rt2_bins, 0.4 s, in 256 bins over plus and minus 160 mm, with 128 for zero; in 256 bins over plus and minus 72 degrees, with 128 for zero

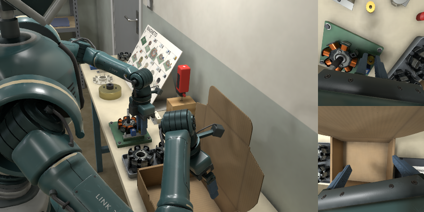R 417 -178 149, 36 10 -93, 26 -97 0, 110. L 390 231 47, 1 0 -100, 21 -98 0, 19. Base. Camera 95 -741 720, 30 82 -49, 94 -33 3

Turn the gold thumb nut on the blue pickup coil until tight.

0 128 128 128 128 128 128 0 127 125 128 129 128 41 220 128 128 128
